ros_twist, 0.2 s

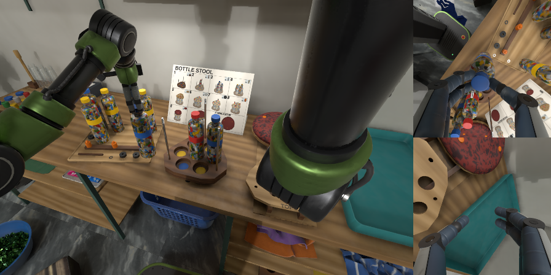R 530 -482 217, 52 -30 -80, 69 -40 60, 45, tips 0 -32 146, 12 30 147, -12 30 147. L 430 172 287, -1 0 -100, 85 53 -1, 20, tips 0 18 143, 12 -19 146, -12 -19 146. Base. Camera -35 -180 604, 74 18 -64, 24 -97 0

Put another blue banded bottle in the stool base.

right_twist: {linear: {x: 0.000, y: 0.000, z: 0.000}, angular: {x: 0.00, y: 0.00, z: 0.00}}
right_gripper: {position: 0.046}
right_thumb: {thumb_x: 0.000, thumb_y: 0.000, thumb_z: 0.000}
right_index: {index_x: 0.000, index_y: 0.000, index_z: 0.000}
right_middle: {middle_x: 0.000, middle_y: 0.000, middle_z: 0.000}
left_twist: {linear: {x: -0.079, y: -0.206, z: -0.010}, angular: {x: -0.02, y: -0.01, z: -0.61}}
left_gripper: {position: 0.005}
left_thumb: {thumb_x: 0.000, thumb_y: 0.000, thumb_z: 0.000}
left_index: {index_x: 0.000, index_y: 0.000, index_z: 0.000}
left_middle: {middle_x: 0.000, middle_y: 0.000, middle_z: 0.000}
cmd_vel: {linear: {x: 0.000, y: 0.000}, angular: {z: 0.00}}
